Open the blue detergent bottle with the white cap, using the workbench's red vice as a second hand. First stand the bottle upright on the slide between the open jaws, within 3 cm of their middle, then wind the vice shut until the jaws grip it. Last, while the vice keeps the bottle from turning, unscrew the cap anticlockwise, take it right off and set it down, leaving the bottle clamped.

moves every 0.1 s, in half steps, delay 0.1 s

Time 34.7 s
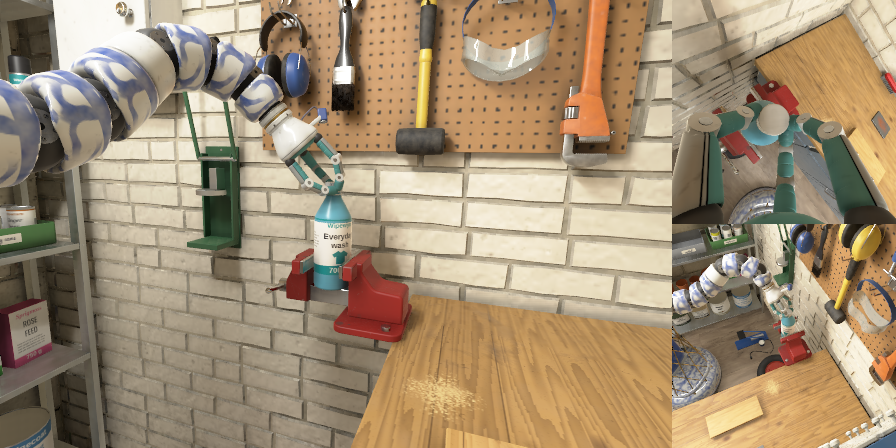C510 R498512422566575511516500401018t500464646i505506644m495506644e422487363

R501496496500450500500
R502496498502448500500t500535484i476477474m526478474
R502498500502446500500
R502498500502446500500i478477475
R502498500500446500500
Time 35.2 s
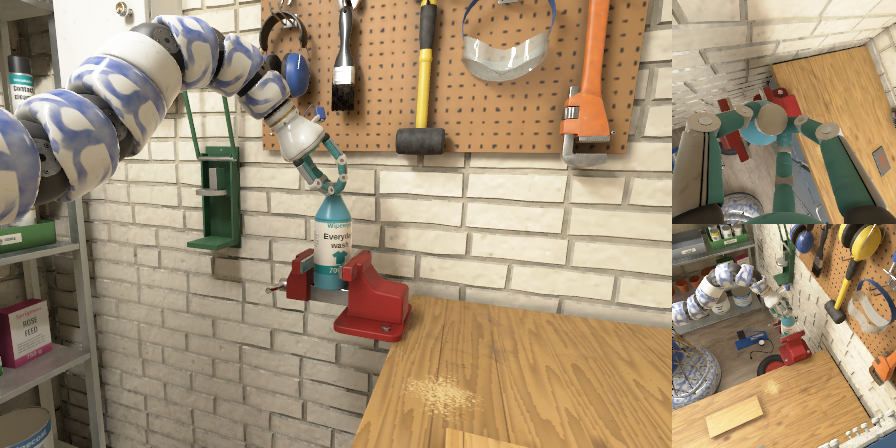C510 R500512422560575530545500411018t500463646i503505644m493504644e430494352

R502496502500446500500
R502496502500446500500i477477475m526479475
R502496502502446500500
R502496502502446500500i478476475m524478476
R502498502502446500500
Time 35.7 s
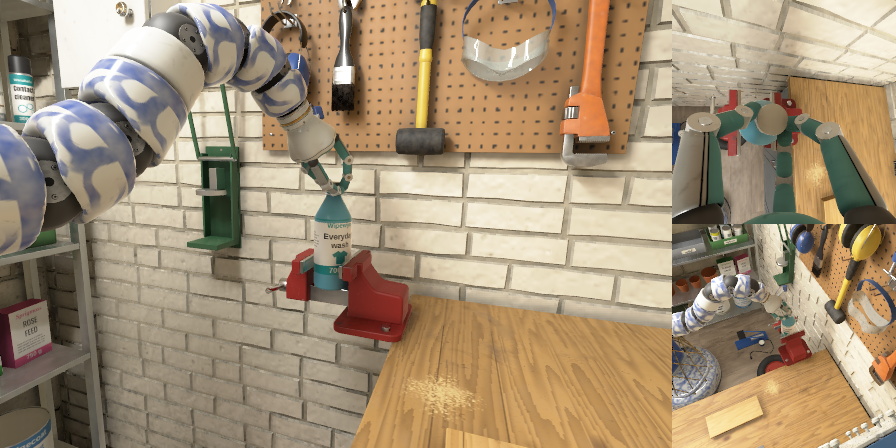C510 R501511423546575548573500431018t500463646i504505644m494504644e441497343

R502496502500446500500
R503496504500446500500
R503496504500446500500t500536483i479476476m523478477
R503496504500448502500
R503496504500448502500
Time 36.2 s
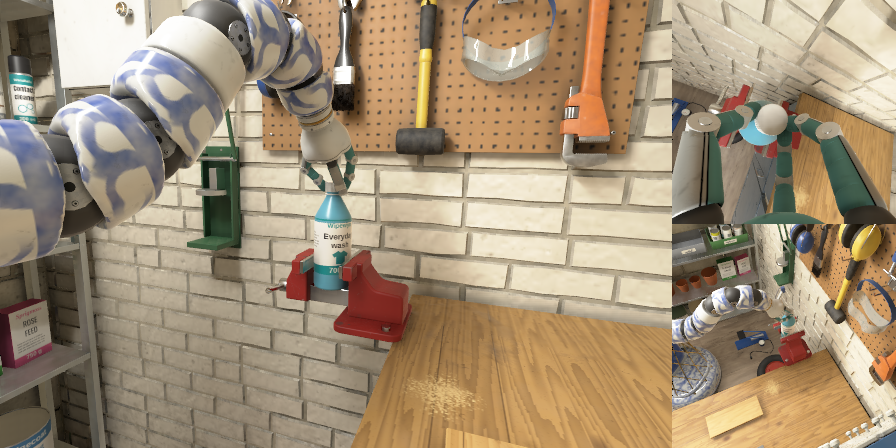C510 R502511424527574561592499461018t500463646i504505644m494504644e453496336

R503496504500448502500
R501496504502448500500i480475477m522478478
R501498504502448500500
R501496504500448500500
R501496506500448500500
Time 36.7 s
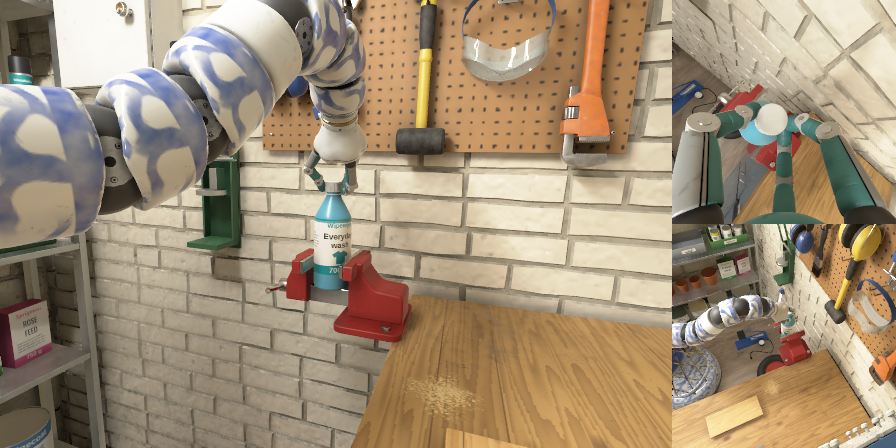C510 R502511425504574567600500494018t500463646i504504644m494504644e465491332

R501496504500452500500i481475477m521478479
R498496502500460500500
R498496502500470500500t500529488i483482483m518486485
Rt500510497i494493496m506494496
Rt500499500i501501500m499500500
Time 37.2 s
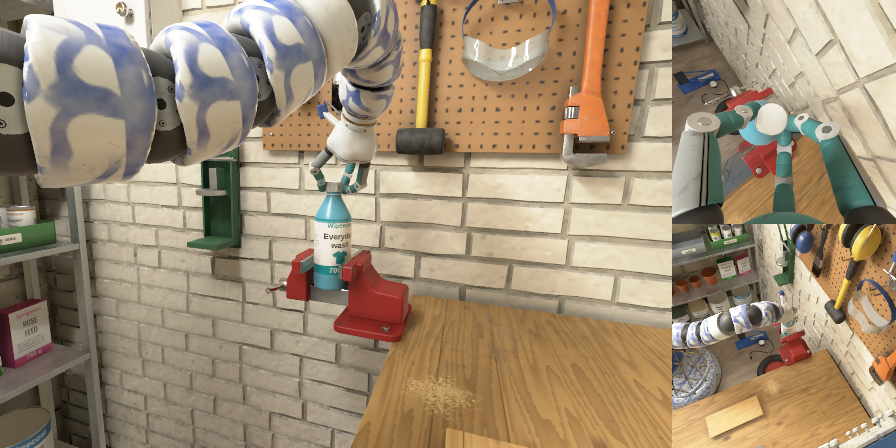C510 R502511427484574565597500524018t500462646i504504644m494504644e475483332

R498496498500498500500t500497500i502501500m497501500
R498498498500504500500t500495500i504502499m496502500
R496498497500512500500t500483500i527514500m472515501
R496498497500522500500t500483500i537519499m465519500
R493500495500536500500t500491500i530515500m473514501
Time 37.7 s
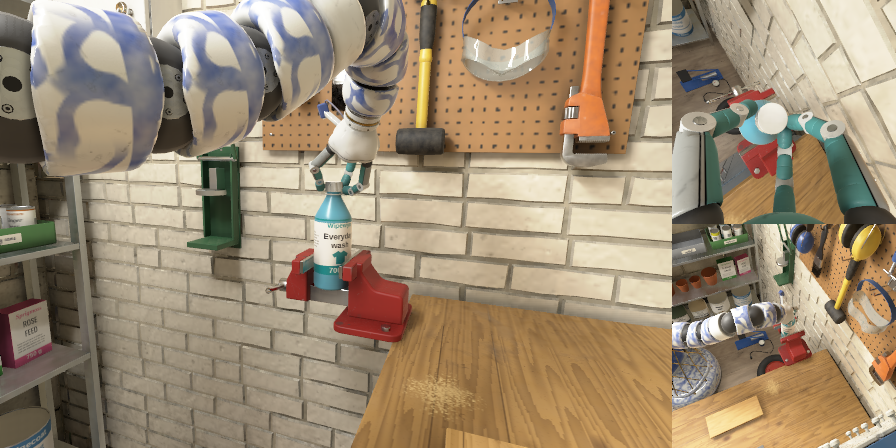C510 R502511426483574565597500525034t500455646i511509645m487509645e476482332

R491502493500550502500t500502500i514507500m489506500
R491500491500562500500t500508500i502500501
R491500491500570500500t500510500
R489500491500574500500t500508500
R489496493500574500500
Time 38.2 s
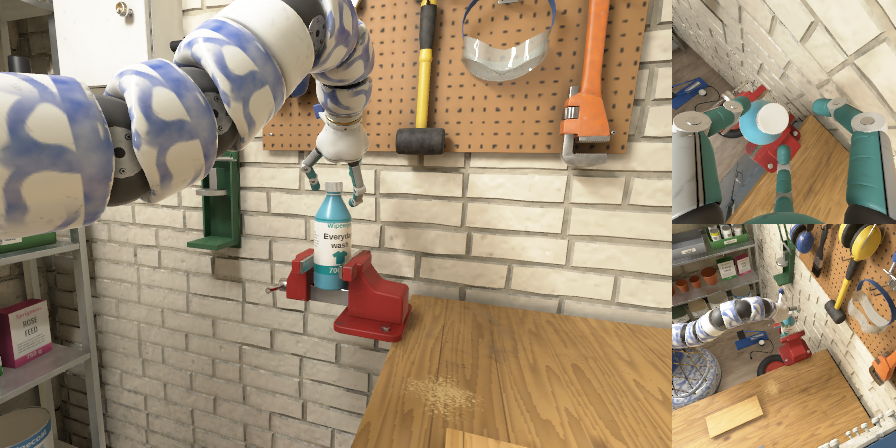C510 R502511425504575566600500493075t500452647i538522646m462522646e464492332

R487498494500574500500
R487498494500574498500t500501500
R485496496500576498500e413510546
R484498498500576498500
R486496498500576498500
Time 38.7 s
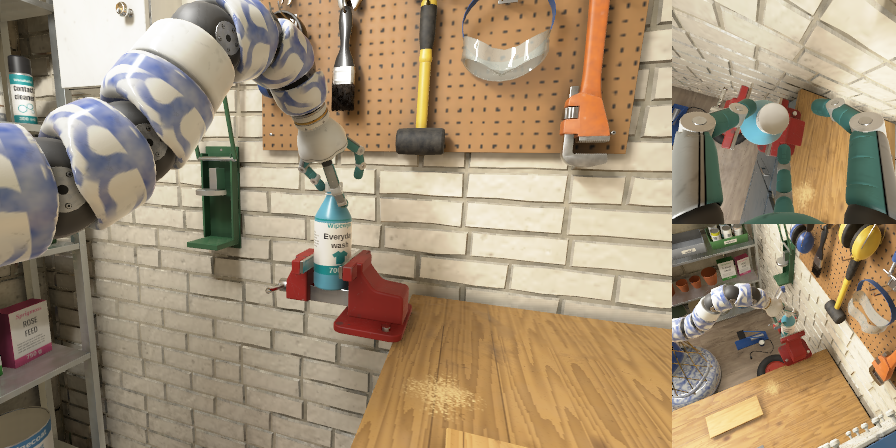C510 R501511423535575557584501446071t500456647i538521646m462522646e447497338

R484496500500574498500
R486496500500576498500
R484496502500576498500
R486494502500574498500
R486492504500568498500t500506500i495497500m505497500
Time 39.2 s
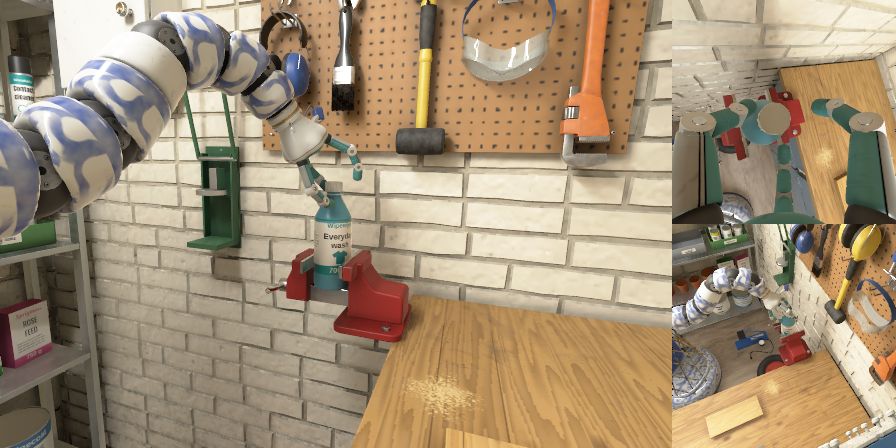C510 R500512422558575532548501412071t500457647i538521646m462522646e431495351

R488498502498558498500t500512500i490494500m510494500
R490494501498544498500t500505500i496498500m504498500
R492496499498528498500t500505500i496498500m504498500
Rt500499499i496498500m504498500
Rm504498500
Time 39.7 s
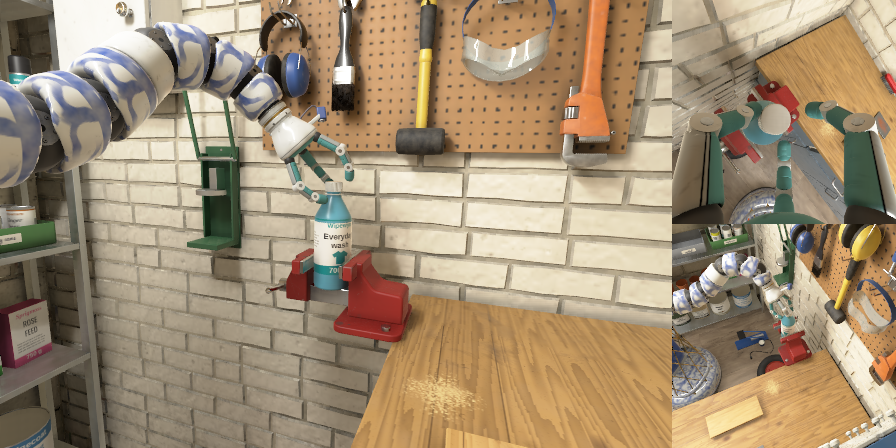C510 R498511423566575509513500401057t500463647i532518646m468518646e421486364

Ri496498500m504498500
Ri496498500m503498500
Rt500499500i496498500m503498500
Ri496498500m503498500
Ri496498500m503498500
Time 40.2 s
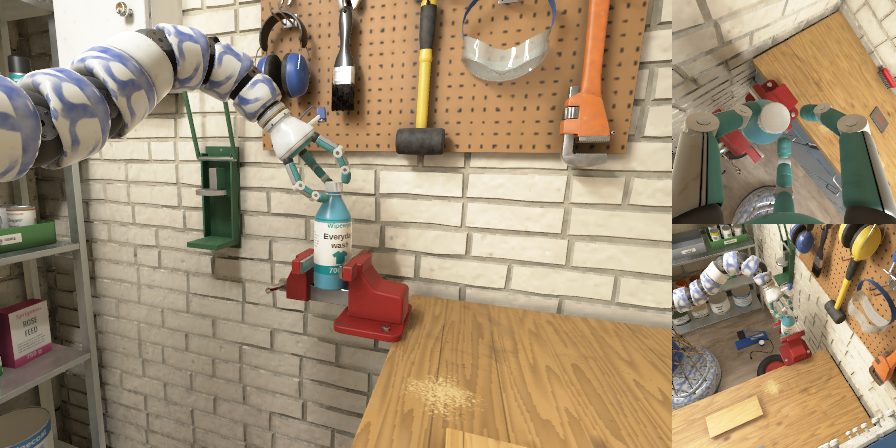C510 R498511422567574507511500401049t500461646i525514646m474515646e420485365

Ri496498500m503498500
Ri496498500m503498500
Ri496498500m499500500
Ri496498500
Ri496497500
Ri496497500
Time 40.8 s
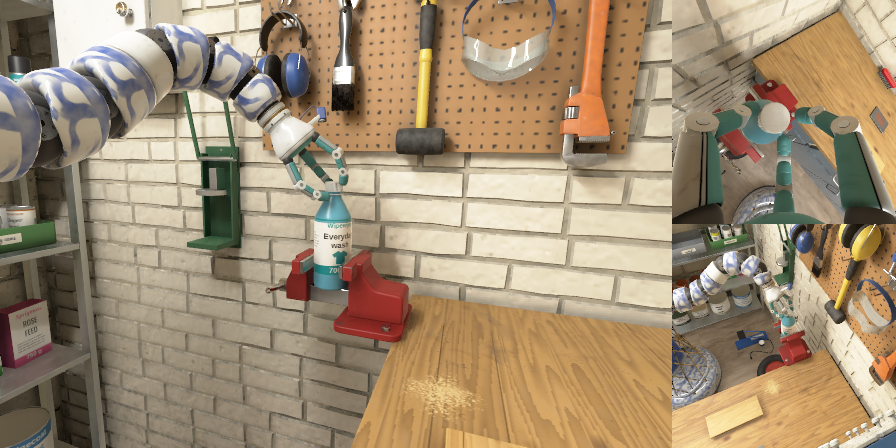C510 R498511422567574507511500401043t500461646i519511646m476513646e420485365

Ri496497500
Ri496498500
Ri496498500m500501500
Ri496498500
Ri495497500
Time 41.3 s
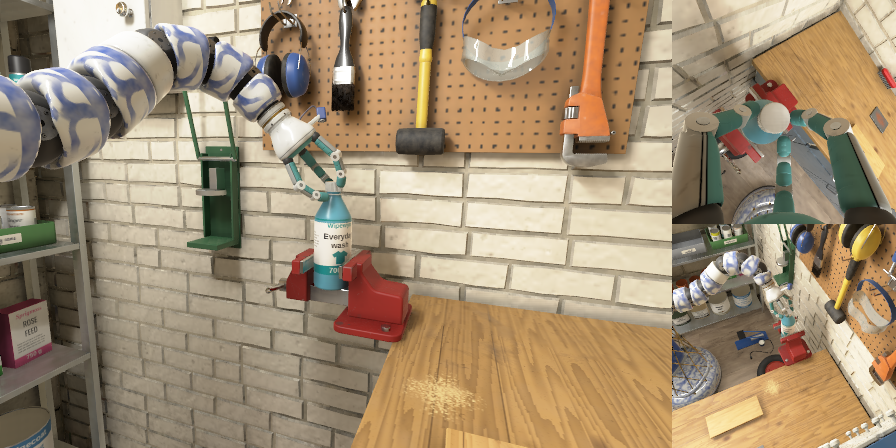C510 R498511422567574507511500401039t500461646i513508647m475514646e420485365

Ri498499499m500499500
R498498500t500513497i485491490m515491494
Rt500526491i472484477m529483483
Rt500533486i465479467m536479474
R496498499i471478471m524486482
Rt500533485i475477475m523486483
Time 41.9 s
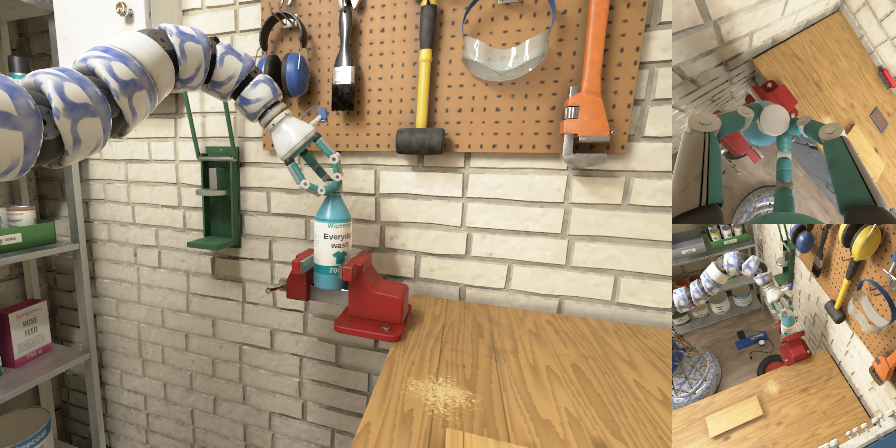C510 R498511422566574507511500401021t500465645i502507642m489506640e420485365

Ri478477476
Rt500534485i480476478m524487482
Ri480476477
hold
Ri480474476m523486481
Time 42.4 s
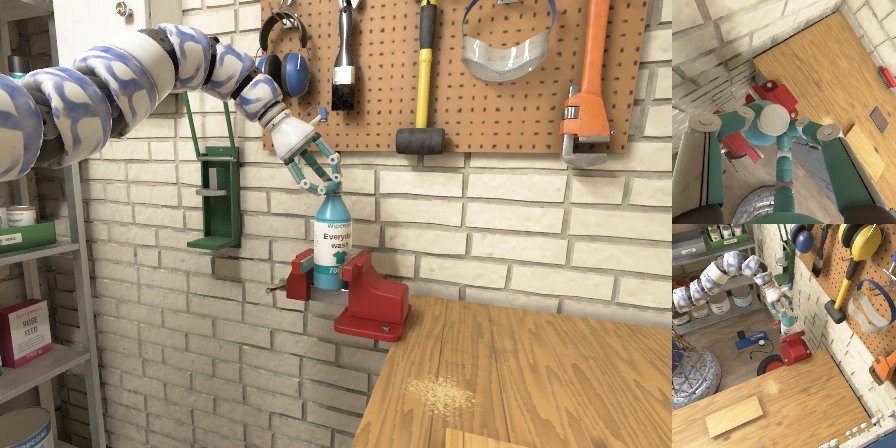C510 R498511422566574507511500401020t500465646i501507643m490506641e420485365

Rt500530487i483475479m521487483
R496496499500492500500t500526490i488477485m516490489
R498496498500482500500t500522492i493478489m512492492
R499496496500466500500t500520494i496479492m510494494
R503498496500452500500t500518494i498479493m508495495
R505498495500442500500t500515496i500483495m504497497
R507498495502436500500t500513497i501486496m501499499
